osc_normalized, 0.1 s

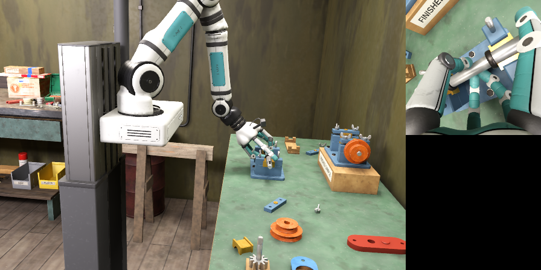R 488 225 69, 72 1 -70, -70 1 -72, 17, tips 0 -16 146, 89 -29 145, 8 15 145, -8 15 145, -90 -29 145. Base. Camera 383 -1161 528, -10 96 -28, 99 11 4

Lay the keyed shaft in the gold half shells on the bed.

[0.000, 0.000, 0.000, 0.000, 0.000, 0.000, 0.78, 0.000, 0.000, 0.000, 0.000, 0.000, 0.000, 0.000, 0.000, 0.000, 0.000, 0.000, 0.000, 0.000, 0.000, 0.000, 0.000, 0.000, 0.000]
